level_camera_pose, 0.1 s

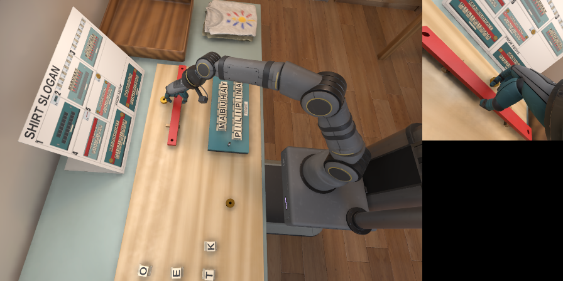R -78 699 432, 0 100 0, -100 0 6, 22, tips 12 15 104, 13 63 105, 5 37 62. Base. Camera 739, 6 93 37, 100 -7 0
R481675358500600500400500506022t500500500i500500500m500500500 B500500500

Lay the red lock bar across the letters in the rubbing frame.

R481676358500600500400500506022m500500499
